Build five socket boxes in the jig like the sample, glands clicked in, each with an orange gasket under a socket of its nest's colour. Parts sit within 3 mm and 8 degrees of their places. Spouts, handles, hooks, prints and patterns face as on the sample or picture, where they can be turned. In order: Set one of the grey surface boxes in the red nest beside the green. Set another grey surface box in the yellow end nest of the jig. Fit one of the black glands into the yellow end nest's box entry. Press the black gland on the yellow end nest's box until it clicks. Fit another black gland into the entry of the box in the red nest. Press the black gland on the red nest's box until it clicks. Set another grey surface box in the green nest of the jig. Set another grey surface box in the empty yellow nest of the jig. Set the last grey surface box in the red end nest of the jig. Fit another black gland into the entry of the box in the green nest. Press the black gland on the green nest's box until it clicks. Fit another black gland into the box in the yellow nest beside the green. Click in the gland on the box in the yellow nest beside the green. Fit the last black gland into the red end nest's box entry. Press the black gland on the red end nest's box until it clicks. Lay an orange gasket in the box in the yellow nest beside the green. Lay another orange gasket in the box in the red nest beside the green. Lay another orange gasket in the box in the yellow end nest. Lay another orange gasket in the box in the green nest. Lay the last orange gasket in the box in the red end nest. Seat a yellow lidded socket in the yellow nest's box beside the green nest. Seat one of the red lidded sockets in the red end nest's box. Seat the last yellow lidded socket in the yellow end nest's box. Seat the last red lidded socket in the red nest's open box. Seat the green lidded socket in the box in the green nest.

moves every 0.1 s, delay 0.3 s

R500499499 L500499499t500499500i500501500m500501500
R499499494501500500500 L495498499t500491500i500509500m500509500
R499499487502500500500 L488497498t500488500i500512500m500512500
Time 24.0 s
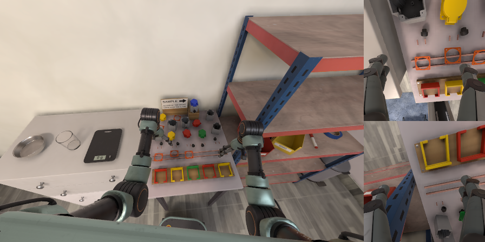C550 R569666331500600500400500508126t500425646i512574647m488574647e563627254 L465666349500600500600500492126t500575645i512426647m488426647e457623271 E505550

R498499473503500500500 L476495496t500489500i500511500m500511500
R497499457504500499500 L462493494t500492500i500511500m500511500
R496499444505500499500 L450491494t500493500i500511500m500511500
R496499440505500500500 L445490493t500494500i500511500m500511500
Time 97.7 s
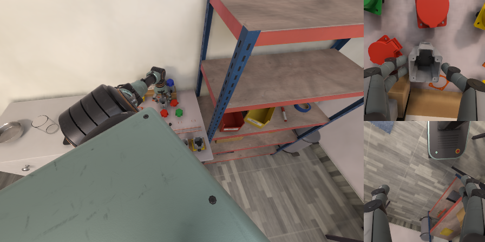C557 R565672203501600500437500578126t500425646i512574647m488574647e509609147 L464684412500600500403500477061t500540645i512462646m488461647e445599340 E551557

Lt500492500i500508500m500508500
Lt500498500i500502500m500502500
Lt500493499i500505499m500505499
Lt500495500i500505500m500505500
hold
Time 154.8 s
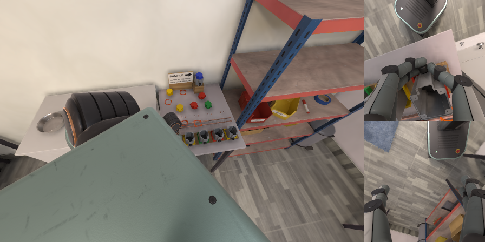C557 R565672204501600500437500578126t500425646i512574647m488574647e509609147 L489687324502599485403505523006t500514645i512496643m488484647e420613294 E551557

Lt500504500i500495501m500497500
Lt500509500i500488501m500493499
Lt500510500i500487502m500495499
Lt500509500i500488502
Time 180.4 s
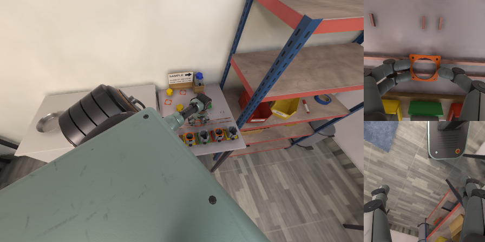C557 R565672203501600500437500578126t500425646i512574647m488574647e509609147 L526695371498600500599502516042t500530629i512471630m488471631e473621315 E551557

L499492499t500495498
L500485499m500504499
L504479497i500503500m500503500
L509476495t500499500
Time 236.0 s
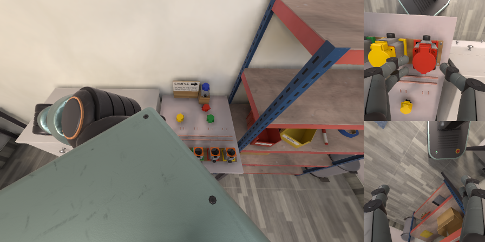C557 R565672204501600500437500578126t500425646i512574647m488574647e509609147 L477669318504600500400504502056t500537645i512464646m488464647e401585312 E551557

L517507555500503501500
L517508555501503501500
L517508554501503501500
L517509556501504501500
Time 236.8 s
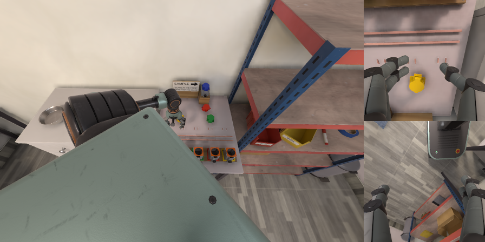C557 R565672203501600500437500578126t500425646i512574647m488574647e509609147 L490675362501600499401501511056t500537645i512464646m488464647e426605321 E551557

L506506518
L503505510
L501503504
L500501502
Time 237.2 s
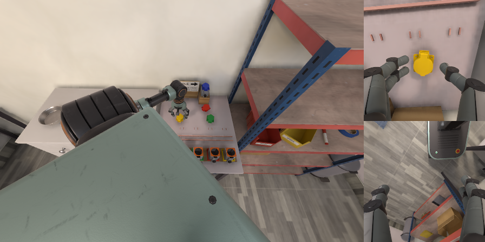C557 R565672203501600500437500578126t500425646i512574647m488574647e509609147 L495679378500600499401501515056t500537645i512464646m488464647e438610324 E551557

hold
hold
hold
hold
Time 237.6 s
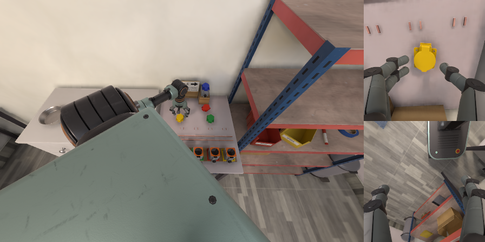C557 R565672203501600500437500578126t500425646i512574647m488574647e509609147 L496681380500600500401500515056t500537645i512464646m488464647e440611325 E551557

hold
L499499498
hold
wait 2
L499505499
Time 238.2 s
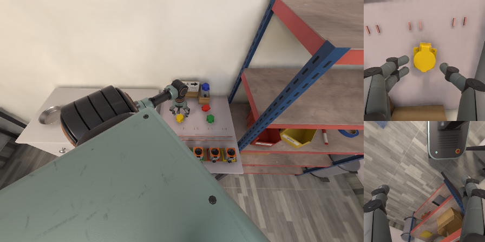C557 R565672203501600500437500578126t500425646i512574647m488574647e509609147 L496681380500600500401500515056t500537645i512464646m488464647e440611324 E551557

L499512499
L500514498
L500512498
L500507499
L500504499
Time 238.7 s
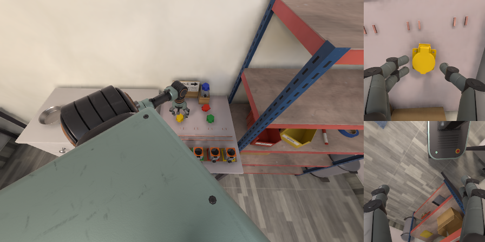C557 R565672203501600500437500578126t500425646i512574647m488574647e509609147 L495684380500600500401500515056t500537645i512464646m488464647e441612323 E551557

hold
hold
hold
Lt500492500i500508500m500508500
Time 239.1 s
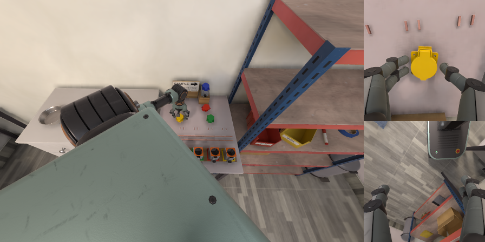C557 R565672203501600500437500578126t500425646i512574647m488574647e509609147 L495688380500600500401500515056t500537645i512464646m488464647e442613322 E551557

Lt500488500i500512500m500512500
Lt500488500i500512500m500512500
Lt500497500i500502500m500503500
Lt500494498i500504499m500504499
Lt500490497i500506498m500507498
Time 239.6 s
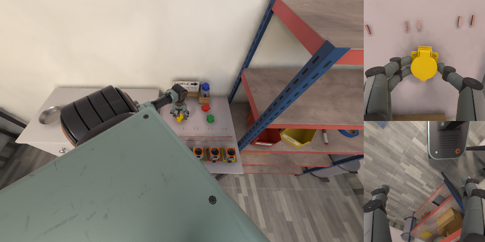C557 R565672203501600500437500578126t500425646i512574647m488574647e509609147 L495688380500600500401500515039t500529646i512473647m488472647e442613322 E551557

L500496499i500507498m500508498
L500490499t500489497i500509498m500510498
L502486496
L505486490
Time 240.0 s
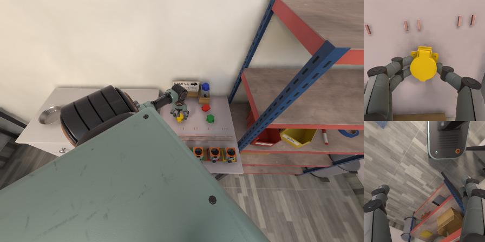C557 R565672203501600500437500578126t500425646i512574647m488574647e509609147 L495687380500600500401500515037t500527645i512473646m488472647e442613323 E551557

L512485480i500509498
L520483467500501501500
L527482456
L530483451500500500500
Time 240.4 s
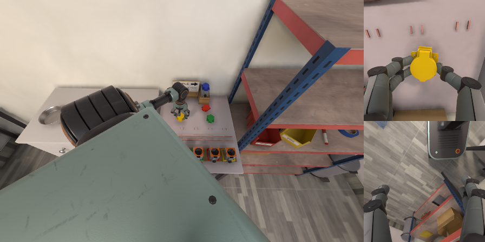C557 R565672203501600500437500578126t500425646i512574647m488574647e509609147 L498681375500600500401500515037t500527645i512473646m488473647e440613322 E551557

L529485453
L524489461
L517494472
L511499483
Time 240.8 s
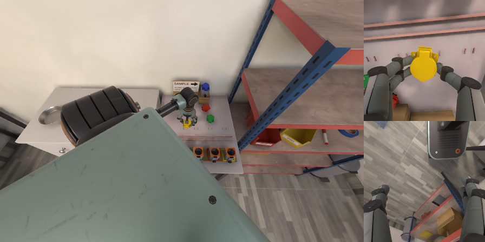C557 R565672203501600500437500578126t500425646i512574647m488574647e509609147 L510674356500600500401500515037t500527645i512473647m488473647e446620310 E551557

L506501490
L502502496
L500502498
hold
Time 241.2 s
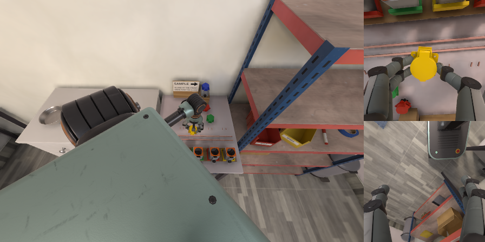C557 R565672204501600500437500578126t500425646i512574647m488574647e509609147 L516673348500600500401500515037t500527645i512473647m488473647e452625302 E551557

hold
hold
B503497495
B511488481
B521477463
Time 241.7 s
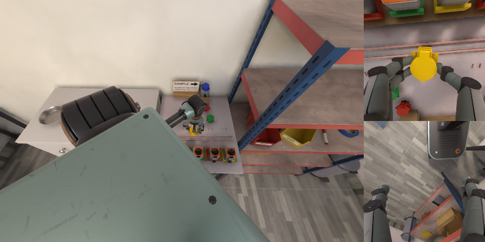C557 R565672203501600500437500578126t500425646i512574647m488574647e509609147 L516674347500600500401500515037t500527645i512473647m488473647e452625301 E551557

B528468451
B529468451
B524474461
B514485477
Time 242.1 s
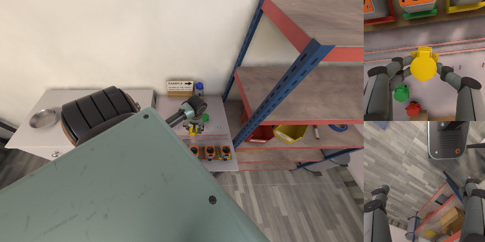C557 R567672203501600500437501578126t500425646i512574647m488574647e514609145 L518674347501600500401501515037t500527645i512473647m488473647e460625301 E551557

hold
hold
hold
hold
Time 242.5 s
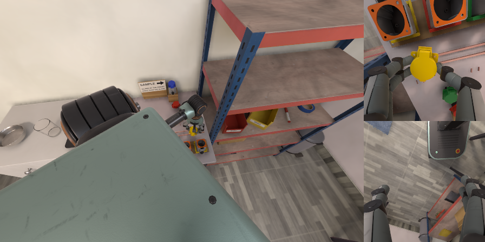C557 R562673204499600500437499578126t500425646i512574647m488574647e503608147 L513674347499600500401499515037t500527645i512473647m488473647e445624302 E551557

hold
hold
hold
hold
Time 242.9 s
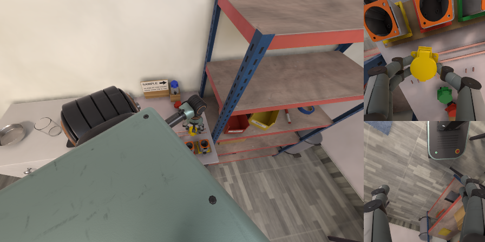C557 R566672203501600500437501578126t500425646i512574647m488574647e511609147 L517674347501600500401501515037t500527645i512473647m488473647e454625301 E551557

L496499500
hold
L500497499
L502493498500499500500
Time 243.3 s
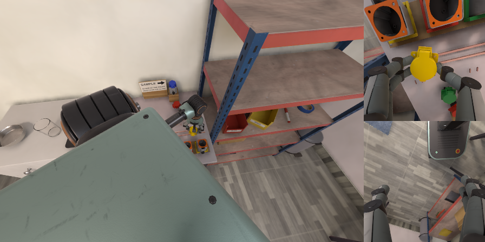C557 R565673204500600500437500578126t500425646i512574647m488574647e508609147 L516674347500600500401500515037t500527645i512473647m488473647e451625301 E551557

L506489492500496500500
L510487484500493499500
L514485474500489498500
L518484466500485498500
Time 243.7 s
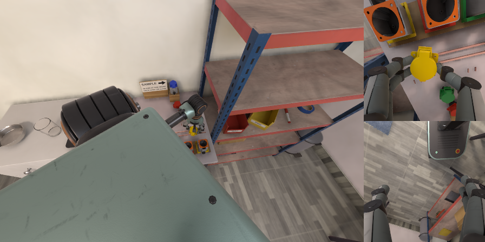C557 R565672203501600500437500578126t500425646i512574647m488574647e509609147 L516672346500600500401500514037t500527645i512473647m488473647e453625301 E551557

L519487466500485499500
L516491471500488499500
L511496480500492499500
L506501489500495499500
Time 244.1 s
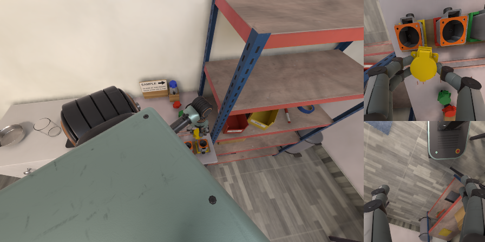C557 R565672203501600500437500578126t500425646i512574647m488574647e509609147 L524666335503600500400503496037t500527645i512473647m488473647e463628286 E551557

L503503495
L501503498500499500500
hold
hold
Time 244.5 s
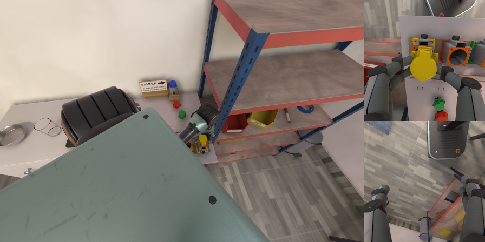C557 R565672204500600500437500578126t500425646i512574647m488574647e508609148 L528665328504600501401504484037t500527645i512473647m488473647e467628278 E551557

hold
hold
hold
L499500501
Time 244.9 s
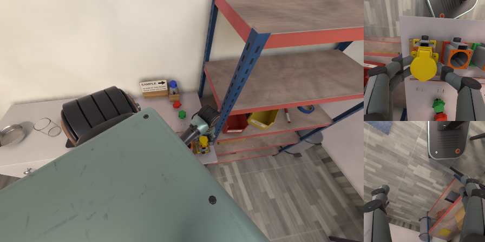C557 R565672204501600500437500578126t500425646i512574647m488574647e509609147 L528666327504600501401504484037t500527645i512473647m488473647e468628277 E551557

hold
hold
L500500500t500491498i500510497m500509497
L501505500
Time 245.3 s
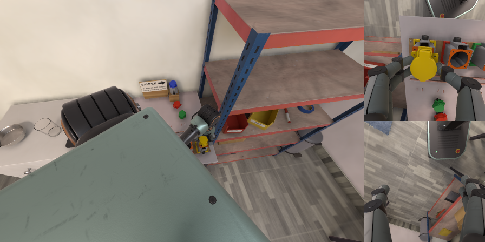C557 R565672204501600500437500578126t500425646i512574647m488574647e509609147 L528666327504600501401504484037t500527645i512473647m488473647e468628278 E551557

L503509500500499500500
L502512499
L500512500
L499512500500500499500
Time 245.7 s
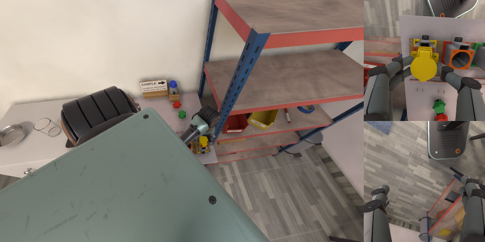C557 R565672204501600500437500578126t500425646i512574647m488574647e509609147 L529668327503600500401503483037t500527645i512474646m488473646e468628277 E551557

L499511499
L499507499
L499503500
L500501500
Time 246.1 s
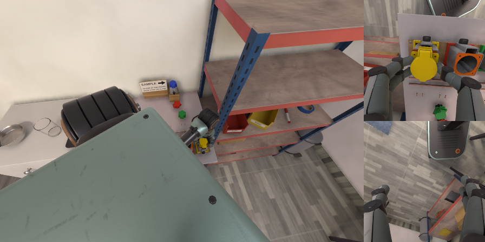C557 R565672204501600500437500578126t500425646i512574647m488574647e509609147 L529674327504600500402504483037t500527645i512474646m488473646e467628277 E551557

hold
hold
hold
Lt500495499i500505499m500504499
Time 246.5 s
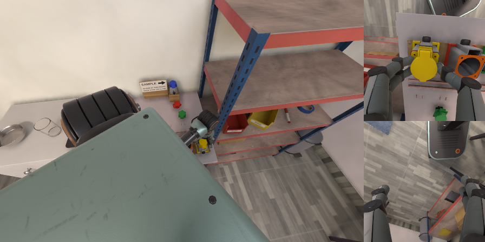C557 R565672204501600500437500578126t500425646i512574647m488574647e509609147 L529675327504600501402504483037t500527645i512474646m488473646e466628277 E551557

Lt500499500i500501500m500501500
Lt500502500i500498500m500498500
Lt500503500i500497500m500497500
L499500500t500504500i500496500m500496500
Lt500508500i500491500m500492500
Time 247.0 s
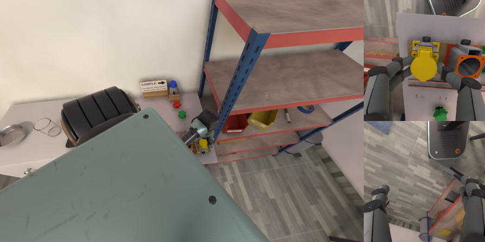C557 R565672204501600500437500578126t500425646i512574647m488574647e509609147 L529675327504600501402504483039t500529645i512473646m488472646e466628277 E551557

Lt500506500
Li500495500
Lm500498500
Lt500501500
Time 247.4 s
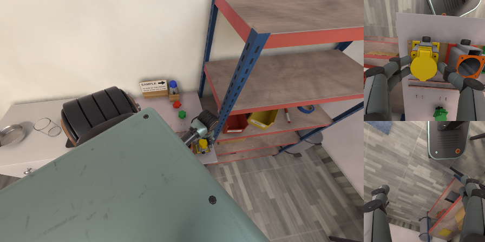C557 R565672204501600500437500578126t500425646i512574647m488574647e509609147 L529675327504600500402504483053t500536645i512466646m488465647e466628277 E551557

L500496500
L500490500
L499486500
L498485501
L495489508500502500500
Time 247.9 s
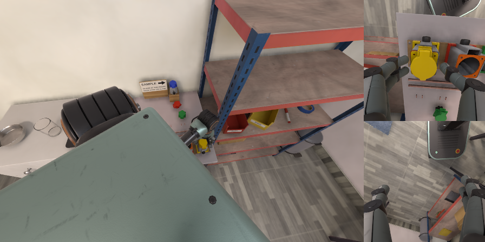C557 R565672204501600500437500578126t500425646i512574647m488574647e509609147 L529673327504600500402504483056t500537645i512464646m488464646e467628277 E551557

L490495520500504501500
L484500533500505501500
L479503544500507500500
L475504551500509500500
